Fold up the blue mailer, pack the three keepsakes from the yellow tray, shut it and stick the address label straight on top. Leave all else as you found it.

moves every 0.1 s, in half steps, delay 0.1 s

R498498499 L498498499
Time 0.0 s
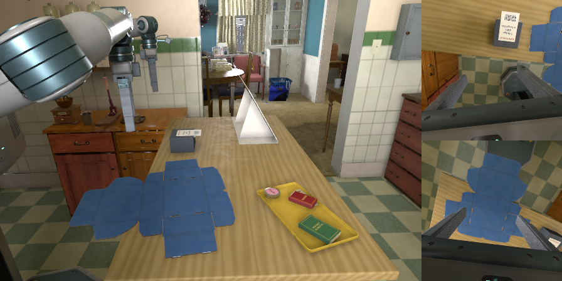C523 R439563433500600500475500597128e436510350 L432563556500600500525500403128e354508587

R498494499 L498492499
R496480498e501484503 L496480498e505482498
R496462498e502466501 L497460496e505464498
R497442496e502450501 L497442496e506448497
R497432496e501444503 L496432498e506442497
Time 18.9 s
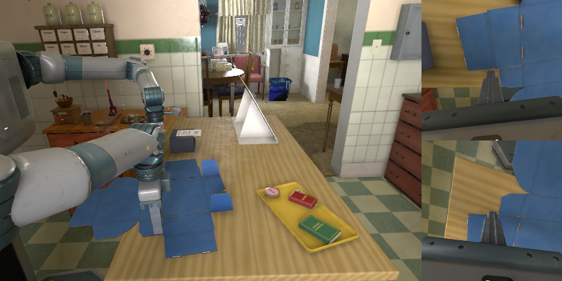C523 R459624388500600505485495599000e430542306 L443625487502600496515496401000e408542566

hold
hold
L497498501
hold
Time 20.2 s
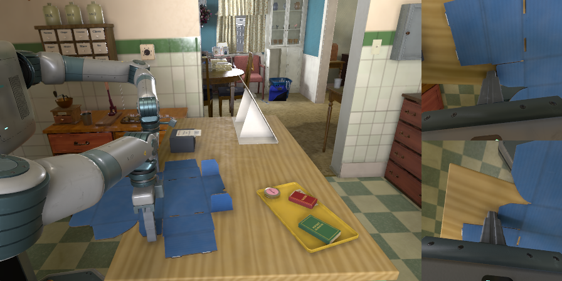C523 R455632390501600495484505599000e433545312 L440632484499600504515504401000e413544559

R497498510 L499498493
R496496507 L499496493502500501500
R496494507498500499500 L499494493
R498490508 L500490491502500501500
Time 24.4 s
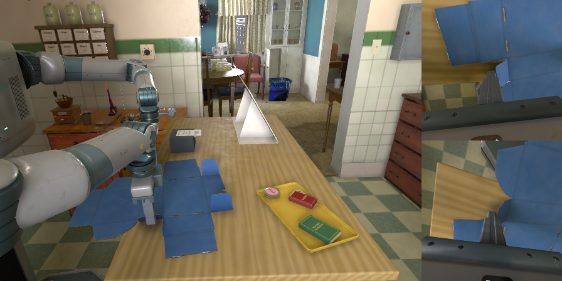C523 R453622398497599515485485598000e430543307 L441623476502599486515486402000e409543564

R488482562515500501500e516504522 L509484439486500497500
R488492562515500501500e516506522 L506494440484500496500
R487504559515500501500 L505502442484500496500
R489514555516500504500 L505514446483500498500e508522484
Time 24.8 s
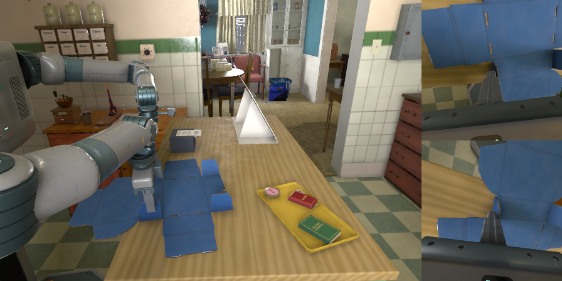C523 R452620408496597523485477596000e433544310 L443621467503597478515478404000e412545561

R490524549516500504500 L506522449483500498500e506528485
R490532545517500502500 L505532455483500498500
R492538537515500501500 L505538464486500497500
R492538528514500503500 L502538474486500497500
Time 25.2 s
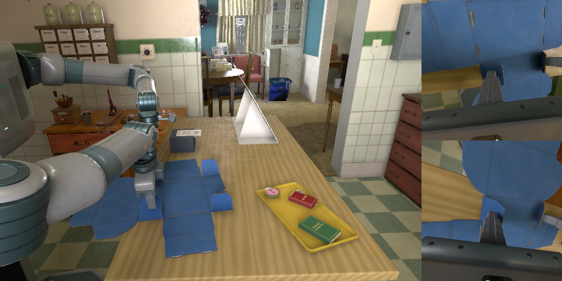C523 R451624416495595531485468594000e434548313 L444624458504595469515469406000e412549559

R494534520512500502500 L500536482488500498500
R496528512 L498528490
R497514505 L500514496494500499500
R498476499 L498476504498500499500
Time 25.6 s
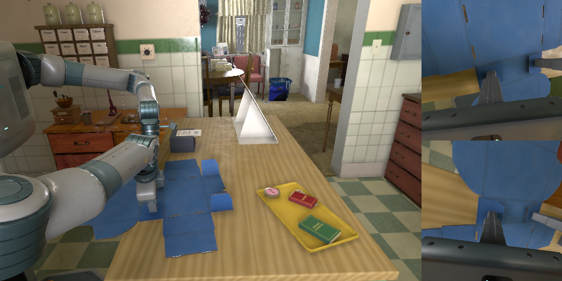C523 R450629419494593537485462592000e432553313 L444630456505593463514463408000e411555559

R499440488 L496442512
R507408465492500498500 L494410537511500501500
R513398437481500497500 L491400565521500504500
R532418408471500496500e499424481 L501418598529500504500e500410527
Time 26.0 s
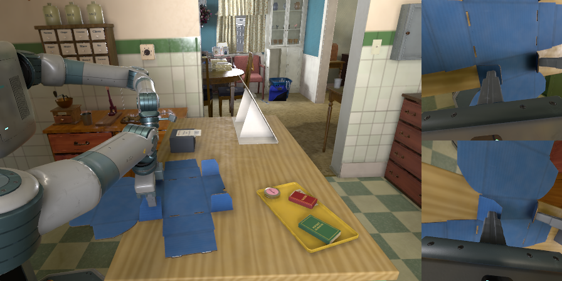C523 R451620415495593535485464592000e432549311 L444621459505594465514465408000e410551561

R550448391466500496500 L516448621533500506500
R570486383466500496500 L529484635531500505500
R581512384471500496500 L539510638529500506500
R585532389477500497500 L545532634523500503500
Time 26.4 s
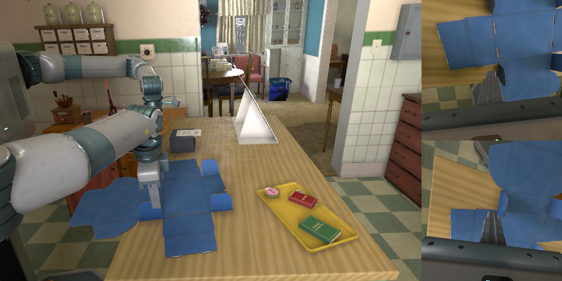C523 R460613398497598519485481597000e431539307 L447613478503598481515481403000e409539566

R585542393481500497500 L547542631519500503500
R584550395486500497500 L547548626515500501500e474506525
R582550399487500495500 L546550623512500502500
R571544411488500496500 L541544607511500501500
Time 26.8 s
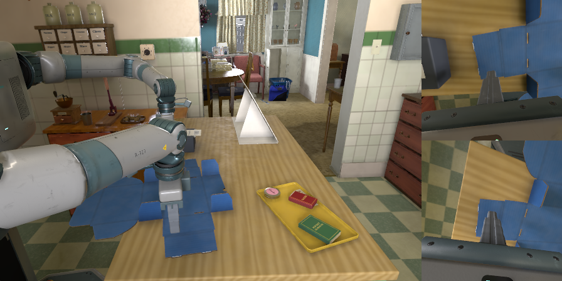C523 R474620381498600509485491598000e429539305 L455620499501600491515491402000e404538571

R557536430490500497500e503504504 L532536586509500500500
R536522458 L519522555507500499500
L508510529
hold
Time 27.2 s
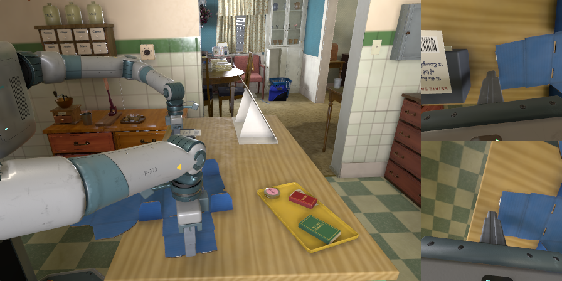C523 R483626370498600504485495599000e428540304 L460626512500600496515496401000e401540573

R499498497
hold
hold
R498516504495500497500 L501516498504500500500
R498530508490500497500 L503532495509500500500
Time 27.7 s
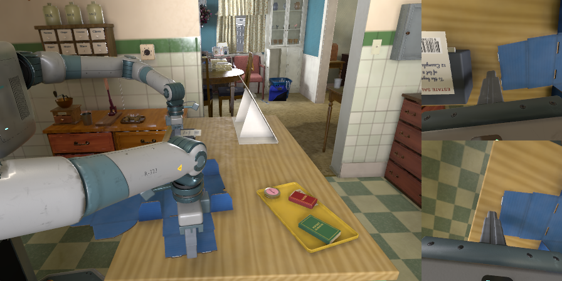C523 R483626369499600504484496599000e428540304 L461626513500600496515496401000e401540573

R498534512488500496500 L504534488511500501500
R498524517488500496500 L504524484512500502500
R496512516490500497500 L502512483511500501500
R493504517492500498500 L499506484509500500500
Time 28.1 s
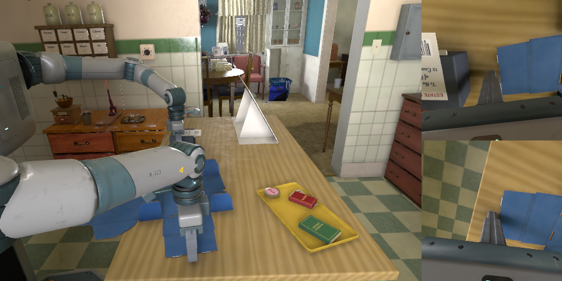C523 R483631371501600498484502599000e431542308 L462631511500600501515502401000e404542570

R495502513 L499502488
R495500513 L499500488
R497498510 L500498491
R496496507 L499496493
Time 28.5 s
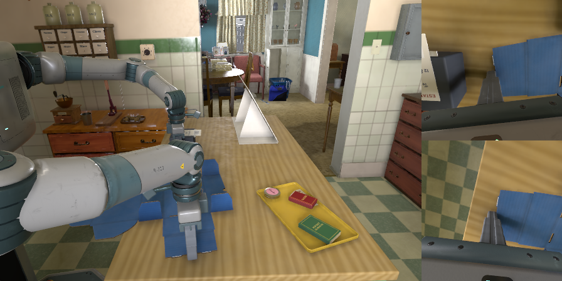C523 R483632373501600495485505599000e433543310 L462632509499600505515506401000e407542567

R496492507498500499500 L500492491502500501500
R495488509497500501500 L500488491
R497482510496500500500 L498482490502500501500
R496476512496500500500 L498478490504500500500
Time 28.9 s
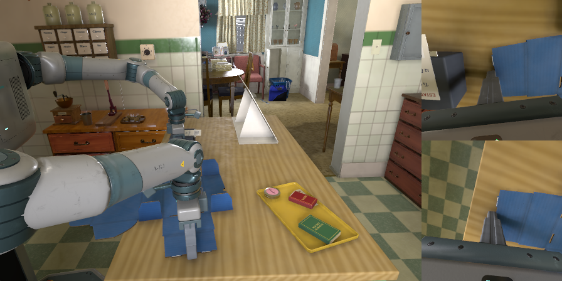C523 R483631373502600493485507599000e433542311 L462631509499600507516508402000e408542566

R496472512494498499500 L499472488506500501500e517478484
R495468513494498499500 L501468485506500501500
R495466518494500499500 L500466482506500501500
R494466520492500498500 L501464480508500502500
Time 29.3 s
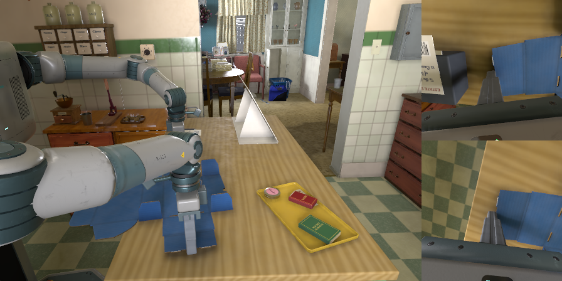C523 R483627374502599488485512598000e435540313 L462627508498599512516512402000e410539564

R494464524492500498500 L500466478508502502500
R493466526492500498500 L501466476508502502500
R494468529492500498500 L501468471508500502500
R494474529494498499500 L503472472506500501500
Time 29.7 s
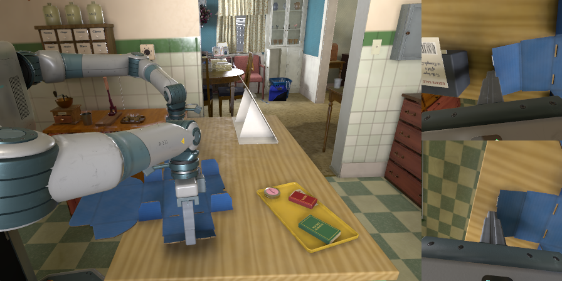C523 R482622376503598482485518597000e438538316 L462622506497598518515518403000e414535560

R497488514 L501488485500500500500
R498506499506498501500 L497506501494500499500
R502526483512500502500 L495526518488500498500
R501538476519500503500 L493538526481500497500
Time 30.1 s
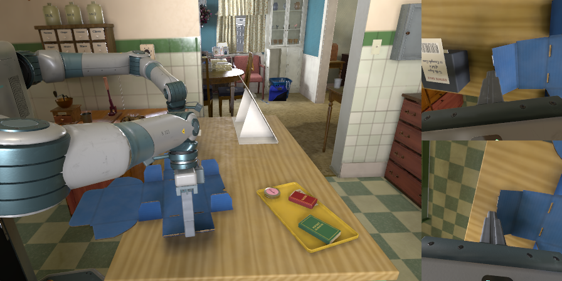C523 R482619378504598479485522596000e439537319 L462619504496598521515521404000e416534557

R501548471529500504500e462526448 L494548529471500494500
R502550470536500505500e453526439 L493550530463500492500
R501546476534500504500e457526448 L494548524467500494500
R501538485524500501500e473524470 L493538517475500496500
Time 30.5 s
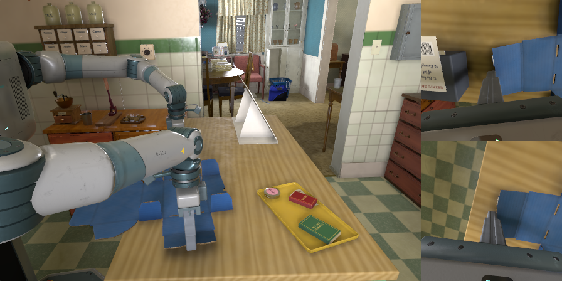C523 R483626374501600492484508598000e434540311 L462627508499600508516508402000e408539566

R499526493513500500500 L496526507
R499514497506500501500
hold
hold
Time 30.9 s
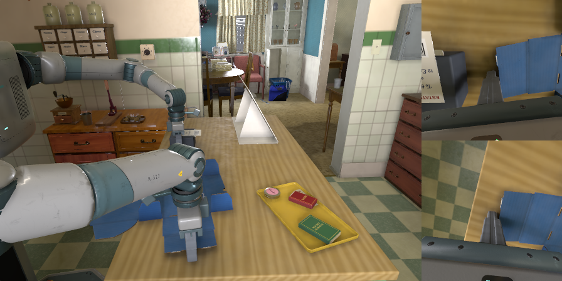C523 R483632372500600503484497599000e430543307 L461632510500600497516497401000e403543571

R498498499
L497498501
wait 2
R497498501496500498500 L497500501503500499500
R494498503494502499500 L496500498507502499500
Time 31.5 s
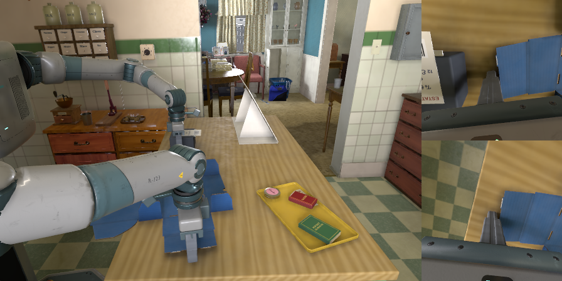C523 R483632372500600503484497599000e429543306 L462632511500600497516497401000e403543571

R494498508 L497498494
R494498511496500500500 L498498490
R495498513 L499498488
R496496512 L501498489
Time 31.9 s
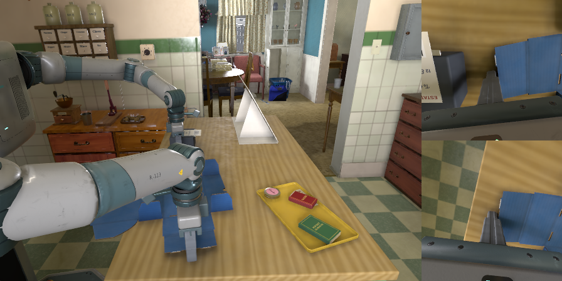C523 R483632372500600500485500599000e430543308 L461632510500600500515500401000e404543570

R495492509 L499494493
R496486507 L498486495
R497474510 L498474490
R495464513 L500464487
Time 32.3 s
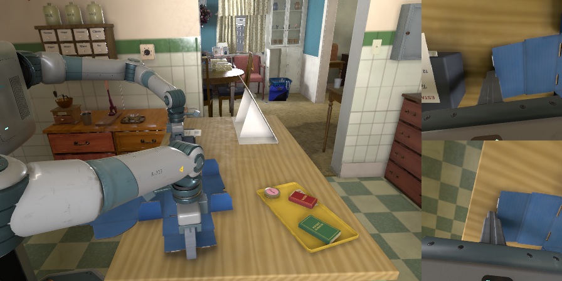C523 R482631374500600500485500599000e431543309 L462631509500600500515500401000e405543569

R494454520 L501456480e514476490
R492450528 L502450474
R492448537 L502448465
R492452545 L504450457
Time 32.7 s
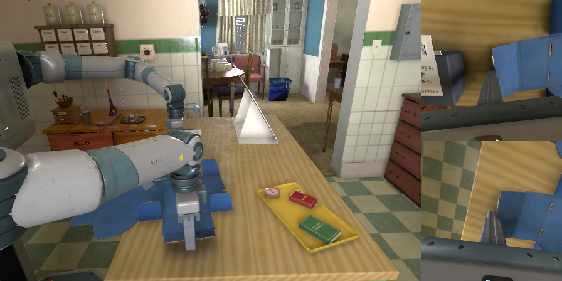C523 R482625376500600499485501599000e432540309 L462625506500600500515500401000e406539568

R490458549 L505458451
R490470549 L505470451
R492500537e518498525 L504502462
R493530526504500500500 L501530476496500500500
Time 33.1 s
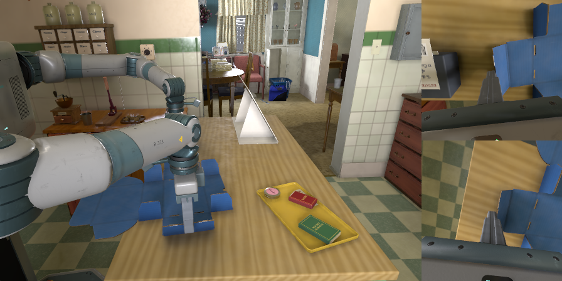C523 R481618383500600499485501599000e435538312 L463618500500600500515500401000e410536565

R495538518517500502500 L501538485483500498500
R495532513531500505500 L500532487469500495500
R495518513544500507500 L500518487456500493500e447534549
R496506516548500507500 L499506484453500491500e442536551
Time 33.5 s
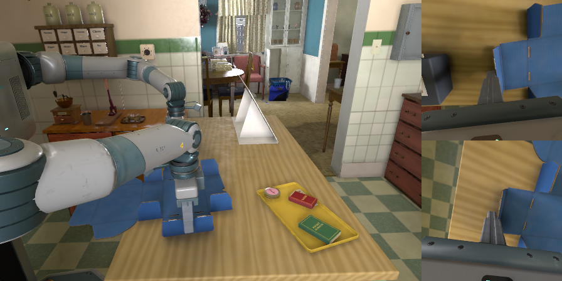C523 R481623386499600507485493599000e434541312 L464623496501600493515493401000e409540565

R496484521548500507500 L499486481450500492500e440530550
R496466525546500506500 L501466476455500492500
R495446536534500504500 L504446466465500493500
R492434550521500502500 L507434452478500495500
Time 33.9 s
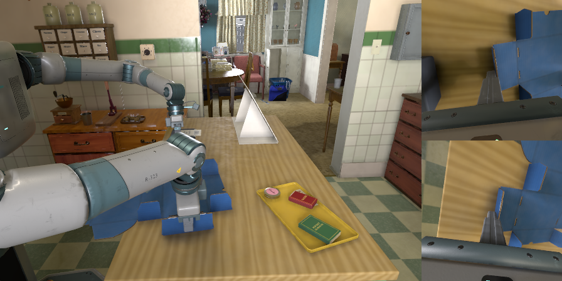C523 R480622389495594533486467593000e427544304 L464622493505594467514467407000e399545574

R487434563511500501500 L509434435
R485442576 L510442424
R484454586500500500500 L510454415500500500500
R483468593496500500500e547486556 L511468409504500500500
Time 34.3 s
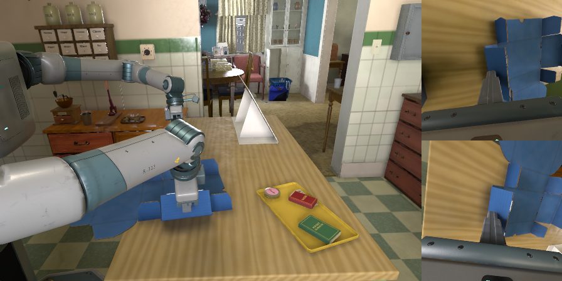C523 R479612398494591541486458590000e428543305 L465612484507591458513458410000e401544572

R483482593492500498500e552486568 L512482407508500502500
R484496591488500498500 L511496409514500503500
R483508584483500498500 L510508415519500503500
R486516574479500496500 L508516425521500502500e570482410
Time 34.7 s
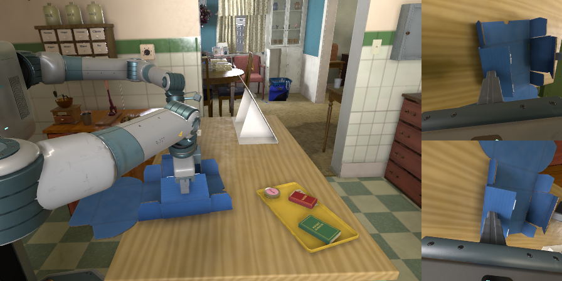C523 R476608413494592538486462591000e436541315 L468608469506592462514462409000e411541562

R489520560479500496500 L506520440520500501500
R489520546484500496500 L505518455515500501500
R493516530 L501514471
R496508512 L498508490
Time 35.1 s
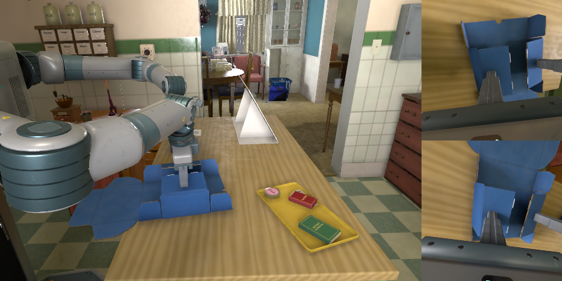C523 R475611424496596528485472595000e444540327 L469611458505596472514472405000e421539549

R501488471500500500500 L494488529
R508468432502500501500 L488468566497500501500
R513462396e461478423 L482462603
R516468378e452480414 L478468624
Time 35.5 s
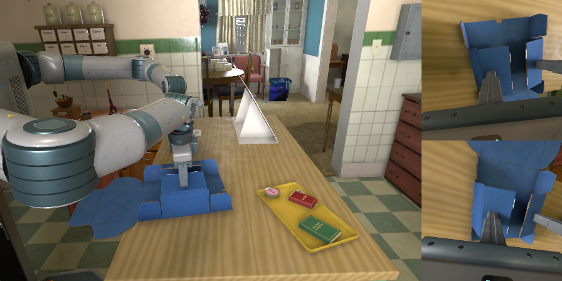C523 R475610422496596526485473595000e443539326 L469610460504596474514473405000e421538550

R518486370498500499500e450482418 L476486632503500499500
R518502370494500499500e452492428 L477502630508500502500
R517508376488500498500e462492447 L479510622512500502500
R522508389483500498500 L481502610514500503500
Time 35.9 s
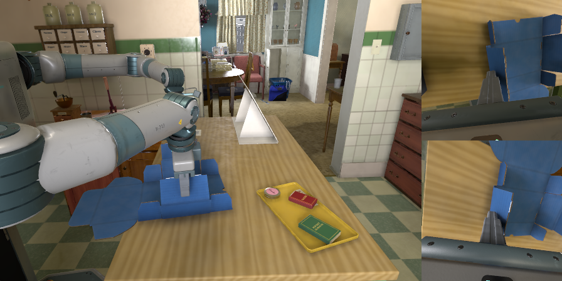C523 R478607402496597526485474595000e435536313 L466607480504596474515474405000e410536564

R543506418479494496500 L484468582512500502500
R567504454479482493500 L491432547507502499500
R586504491480450492500 L498408508502514496500e500452504
R595504520480420490500 L502410474497530492500e513458489
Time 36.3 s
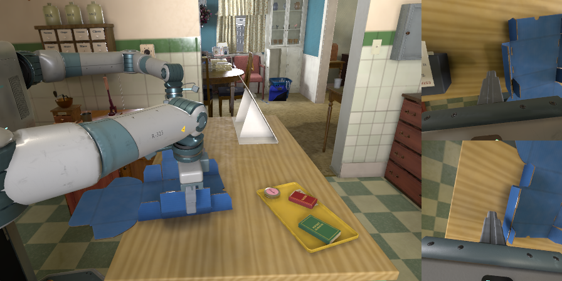C523 R484608387497599517482483597000e433535310 L464603495504598480515480403000e404532571

R597502539481398488500 L508428441493556483500e523472478
R594500554481388488500 L510452415490576477500
R586500572486384488500e562492632 L513476398487590473500
R580500594491382491500 L516490391486594470530
